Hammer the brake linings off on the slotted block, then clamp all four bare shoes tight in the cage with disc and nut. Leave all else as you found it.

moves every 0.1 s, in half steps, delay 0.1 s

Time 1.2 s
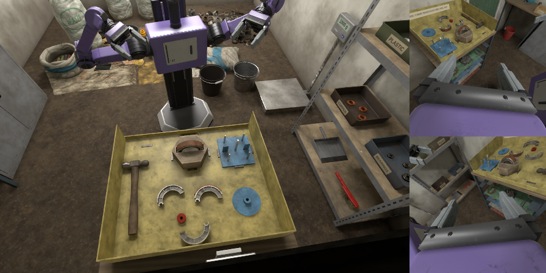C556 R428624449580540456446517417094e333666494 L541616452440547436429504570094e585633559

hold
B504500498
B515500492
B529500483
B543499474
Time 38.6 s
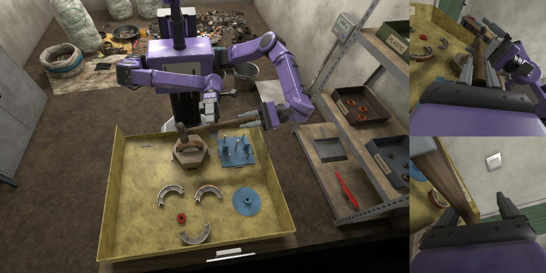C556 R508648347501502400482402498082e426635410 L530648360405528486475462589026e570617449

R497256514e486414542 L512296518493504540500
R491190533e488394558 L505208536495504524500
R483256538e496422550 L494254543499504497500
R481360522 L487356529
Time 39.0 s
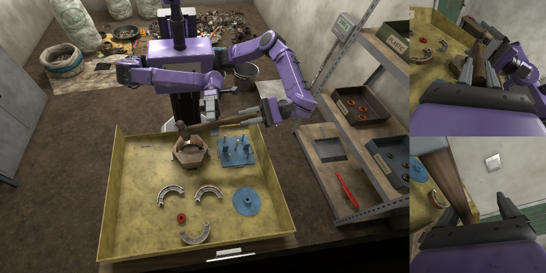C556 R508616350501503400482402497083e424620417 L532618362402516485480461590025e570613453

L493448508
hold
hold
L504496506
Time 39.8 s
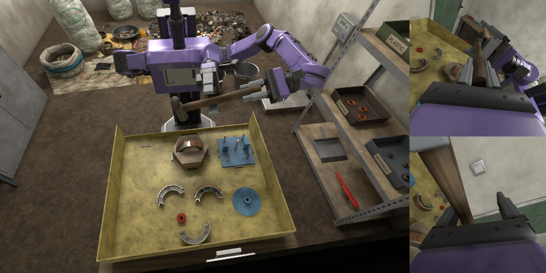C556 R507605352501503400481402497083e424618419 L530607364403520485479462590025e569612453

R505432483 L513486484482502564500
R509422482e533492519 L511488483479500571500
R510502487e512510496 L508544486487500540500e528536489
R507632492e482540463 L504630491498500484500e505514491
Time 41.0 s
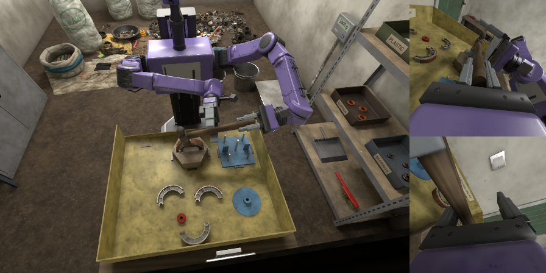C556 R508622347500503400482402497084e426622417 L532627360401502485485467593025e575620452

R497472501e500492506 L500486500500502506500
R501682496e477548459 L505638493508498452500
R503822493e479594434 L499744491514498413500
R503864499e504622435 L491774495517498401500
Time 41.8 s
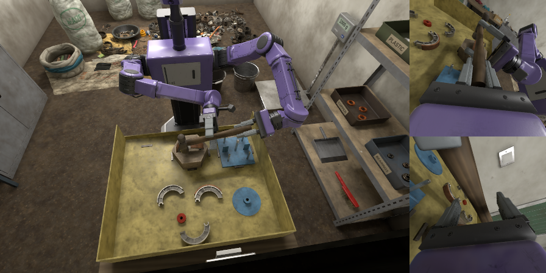C556 R508640346500502400481402498083e425627413 L531642359403521485479467592025e572618451

R496218509e527424562 L505290510486502580500
R499428502e507480516 L504452501498500521500
R501640498e480536469 L506610496508498462500
R501800496e475586437 L501730492516498416500
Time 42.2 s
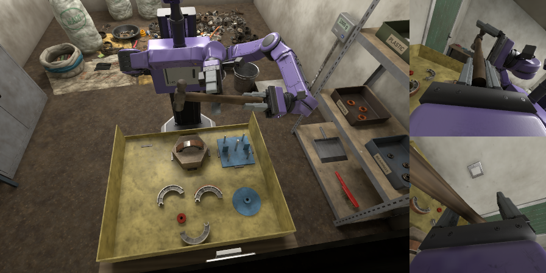C556 R508604348500503400482402497083e427621418 L532614361402486486492468594025e575620452

R501870496e500622434 L490780494516500399500
R499728504e507580460 L493672502509502437500
R498466506e496488505 L504468506498502512500
R499242504e491412544 L515308506490500565500
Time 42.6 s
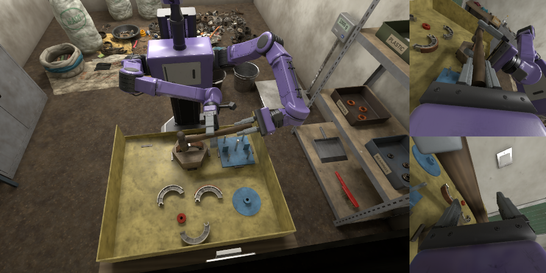C556 R508653347501501400481402498082e426633410 L531651360405529486477468592026e570617449

R501158509e509392566 L510234508484500590500
R496188509e531414570 L504262512486502587500
R499382504e511468526 L502416505496500533500
R501600498e485526477 L503580497505500472500
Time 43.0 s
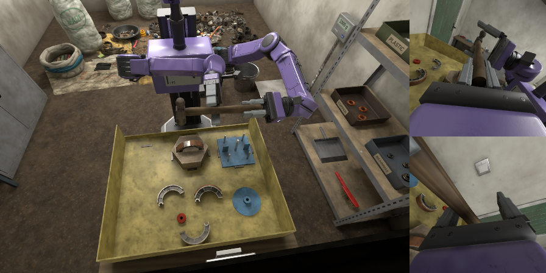C556 R508601348500503400482402497083e428618421 L532612361402483486492468594025e576620452

R501778496e473578438 L502710494512498425500
R500864494e495616431 L490776492516500403500
R499776502e507594454 L491706501513500428500
R498526506e500508496 L502512507501504496500
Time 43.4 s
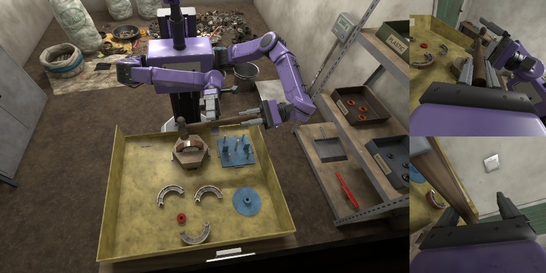C556 R509645347500502400482402498082e426634410 L532646360404525485477468592025e570617449

R500286506e492426538 L512336507492502555500
R500166506e504394562 L508242507484502584500
R498170512e530408572 L505242510483502592500
R498338506e516456536 L502384505493500545500
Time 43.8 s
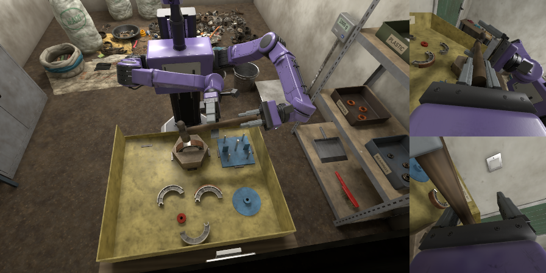C556 R509616347500503400482402497084e427620418 L532622360401496486488468594025e575620451

R500560500e489514485 L503552499505498483500
R503754497e472570444 L502692494512498432500
R502852494e488610431 L492766493515500405500
R500814500e508608445 L488736498514502415500
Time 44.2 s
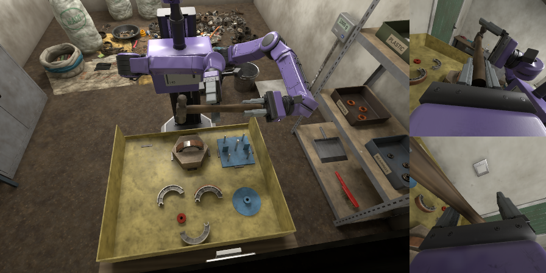C556 R509625347501502400482402498083e425627413 L533631360401507484483467593025e573618451

R498580506e501526486 L498554506504504480500
R498332506e493440529 L510366508493502545500
R500180506e498396559 L511252511486506580500
R502162511e527404573 L506230513482504596500
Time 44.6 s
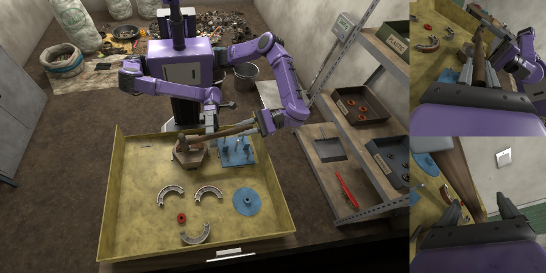C556 R509634346501503400482402497084e425625415 L532637359402516484480467592025e574619451

R498296506e521446545 L503350508492502559500
R500518500e496504494 L503520499502500494500
R501722496e473560449 L504666495510498442500
R502840494e484602431 L494754493516498410500
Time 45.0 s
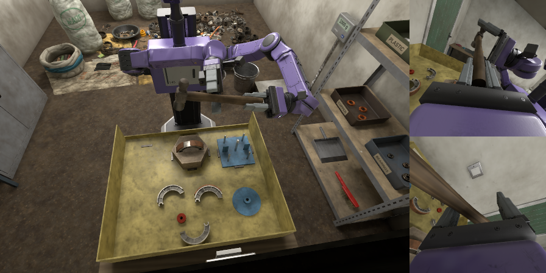C556 R509608348500503400482402497083e426622417 L533618361401491486490468594025e575620451

R501844498e506616440 L488758498515500407500
R498632506e502546477 L493596506507502466500
R496378509e492456521 L507396509495502528500
R488214519e480398550 L506250524494506536500
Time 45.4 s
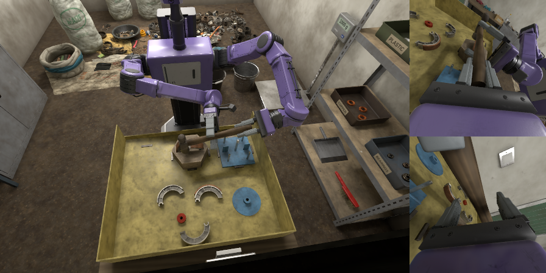C556 R509650347501502400481402498082e426631411 L531650359405528484475468591026e571617451

R483210538e486404557 L493212540496506511500
R477300532e490438541 L485294537501504492500
R482402514 L486394518
R493472497
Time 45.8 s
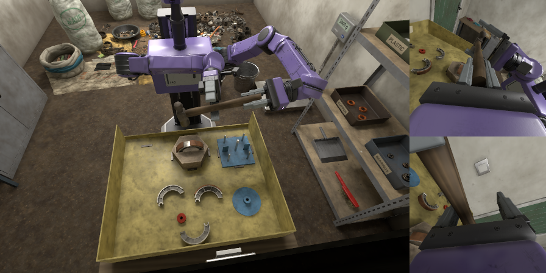C556 R507606353501503400481402497083e424618419 L530608365403520486480468593025e568612453

hold
hold
R496470494 L505492498498500527500
R493444484 L506488490497500552500
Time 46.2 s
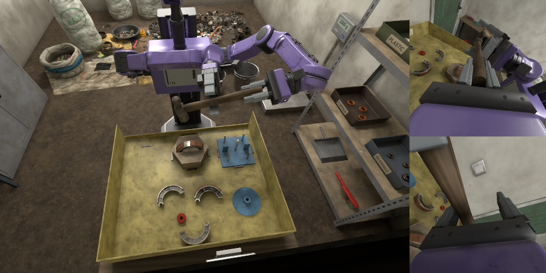C556 R507605352501503400482402497083e425618420 L531607364403520486480468592025e568613453

R502426477e528490517 L512488481495502573500
R515444478e531498514 L516506481495502567500
R512554485e502522484 L513576488501500520500
R505682493e475550454 L506660496507500464500e500506494
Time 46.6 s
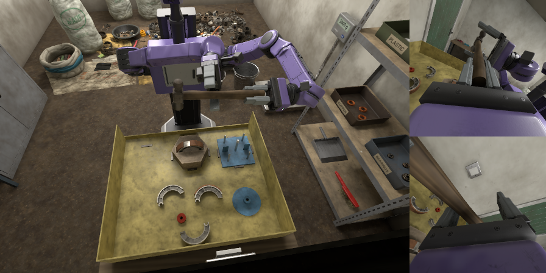C556 R508596348501503400482402497083e428617421 L533606361403481486494465593025e576620452

R499798497e470584433 L497732497513498422500e476482491
R497862497e495616431 L486776497517500401500e445468476
R499772502e507594454 L489706500513502428500
R500524504e500508496 L502512505501504496500
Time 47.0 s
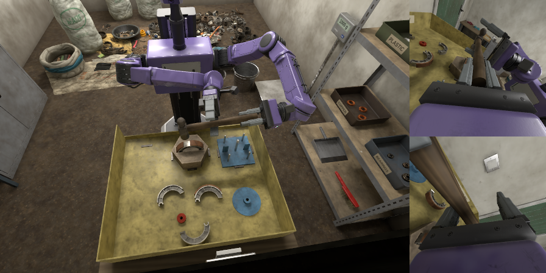C556 R508645347501502400482402498082e426634410 L532646360404526485476465590025e569616449

R500284504e494426536 L513334505491502557500
R499166508e503392563 L510242508484502584500
R497168514e530406572 L503242514483502592500
R498338506e516456536 L502384507493502545500
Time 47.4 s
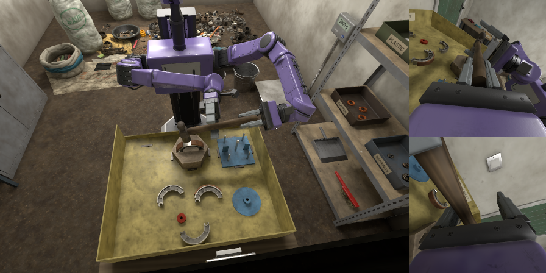C556 R508616347500503400482402497084e427620418 L533622360401497486488464592025e575620451

R501558498e491514486 L503550499504500484500
R502752494e472570444 L504688495511498433500
R500852494e488610431 L492762493515498407500
R499814502e507608445 L489732500514502415500
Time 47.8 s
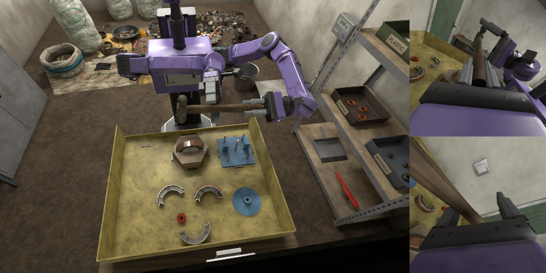C556 R508625347501502400482402498083e425627413 L533631360401507484483464592025e572618451

R498580506e501526486 L498552506504504480500
R500330506e493440529 L510368506493502546500
R500178506e498394559 L512254509485502582500
R501158513e527402575 L506230513482502596500
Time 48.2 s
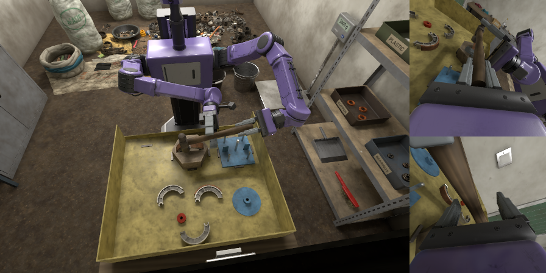C556 R509635346500503400482402497084e425625414 L532637359402516485480463591025e573618451

R497294507e520446547 L503348508492502559500
R498518499e493504495 L503518499502500494500
R500720496e473560449 L502666494511498440500
R501838492e484602431 L495754492515498407500
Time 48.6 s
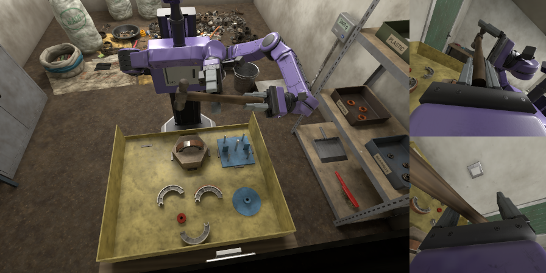C556 R508608348500503400482402497083e426622417 L533618361401491486490464593025e575619452

R500842500e506616440 L488756498515500407500
R498630506e504544478 L496594505507502466500
R498370506e494454521 L510400506494502536500
R499190504e495396556 L512268509487504578500
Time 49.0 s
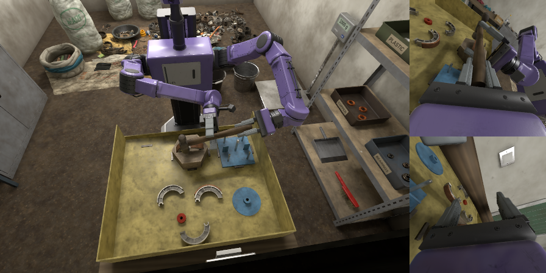C556 R508650347501502400481402498082e425631411 L532650359405529484474464590026e571617450

R502156511e522398571 L508228514482504596500
R497254507e526434555 L505318510490502571500
R498472499e500492504 L502484501499500508500
R499680497e475548458 L504636495508498452500
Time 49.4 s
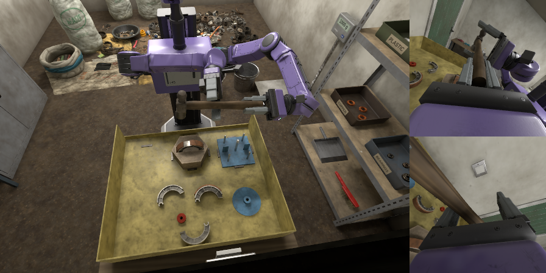C556 R508600348500503400482402497083e428618420 L533611362403482486494464593025e576620452

R500820494e479594434 L497742492515500411500
R501862498e506622436 L489772496517500401500
R499680504e505562470 L495632502508502452500
R498416506e494470515 L506432507497502525500
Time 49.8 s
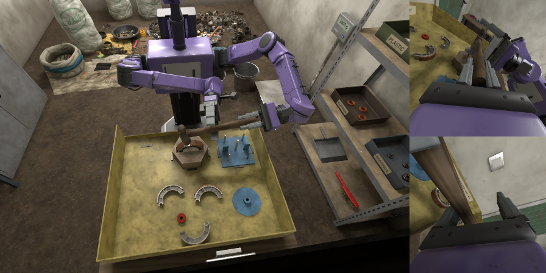C556 R509651347501502400482402498082e426635410 L532650360406529485475465590026e569616449

R499210504e491402550 L513284510489504573500
R502154511e514396568 L508230514483504594500
R496216509e527424562 L504288512486504580500
R497426501e506480517 L502450501496500520500
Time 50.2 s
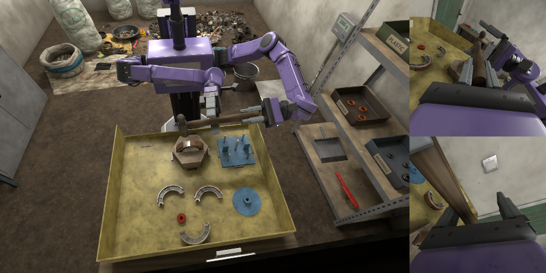C556 R509610348500503400482402497083e428619419 L533618361401491486490464593025e576620451

R499640497e480536469 L504606495506498462500
R501800496e476586435 L498726493515498418500
R501868496e501620432 L490776494517500401500
R499728504e507578460 L493668502511502440500
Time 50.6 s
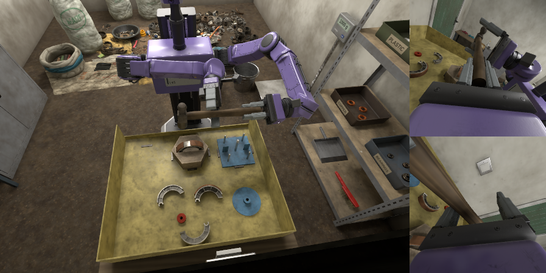C556 R509632347500502400482402498083e425630412 L533636360402514485481464591025e571617450

R498468506e498488506 L503468508498504512500
R499244504e491412544 L512306507489502567500
R501158509e509394566 L508234512482502592500
R498188510e531416570 L506262513485502589500
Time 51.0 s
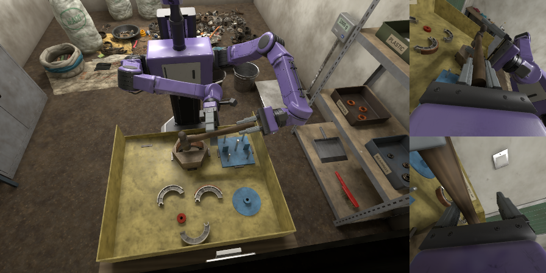C556 R509628347500503400482402497084e426623416 L533632360402509485483464591025e574619451

R499382502e511470526 L503416503496500533500
R498600499e485526477 L503576499506500472500
R501778496e473578438 L502708494513498423500
R500862494e495616431 L490770494516500403500
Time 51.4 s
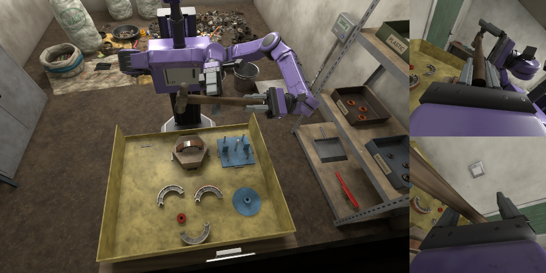C556 R509613348500503400482402497083e426623416 L533622361401496485488464592025e574619452

R499774502e506592453 L491702501511502427500
R498524506e500506496 L502510507501504496500
R495294513e486426535 L508328512494502536500
R485194528e483394555 L494218528494504528500
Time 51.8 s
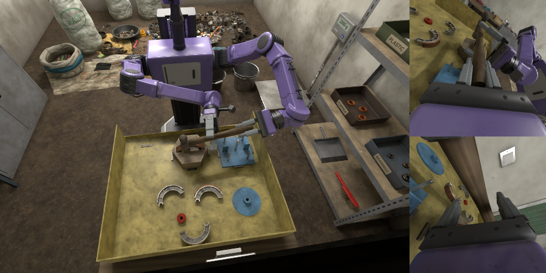C556 R509645346501502400481402498082e425629412 L533647359404525485476463590025e571617451

R478240539e489416551 L484234541498504506500
R481342527e493452534 L483334532
R489434506 L491430512
hold
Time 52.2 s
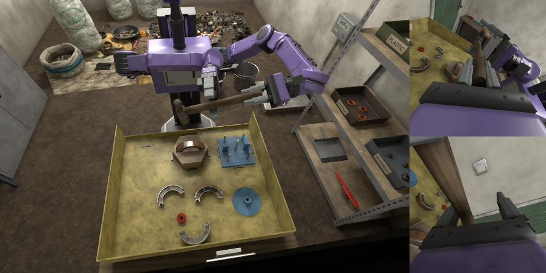C556 R506606352501503400481402497083e424618419 L531607365403521485479464591025e568612454

hold
L503494503499502502500
hold
hold
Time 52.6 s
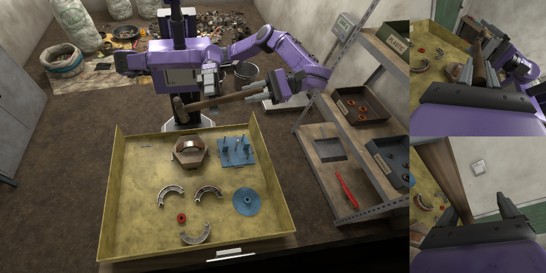C556 R507605352501503400482402497083e424618419 L531607364403520485479464591025e568612453

hold
R482502497 L502498501458510497500
R463504496 L500496504416518489500
R446504496500500500500 L500494504385522485500
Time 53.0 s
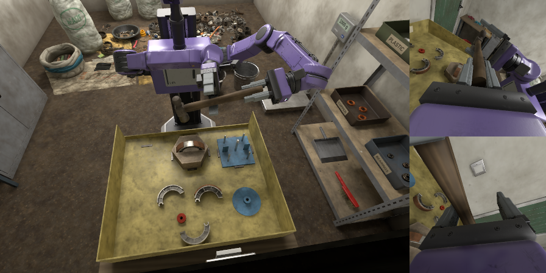C556 R506606351501503400481402497083e422618419 L531607364403521486481475595025e568612453

R442506495e442500488 L501492503377522484500e505500504
R444506495e442504488 L504492501377524484500e505500504
R448510495500500500460e446506490 L508492501382522484500e504500501
R465520497500500500460e462506492 L506492500416516489500
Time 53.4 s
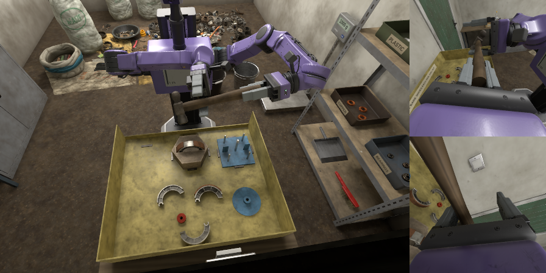C556 R497607351501502400481402497082e413618417 L530607364403521486497546589025e568612453

R481526499500500500460e479508492
R497534501502500501460e495510492 L504498506486504497500
R503530499502500501490
R501520498501500498490
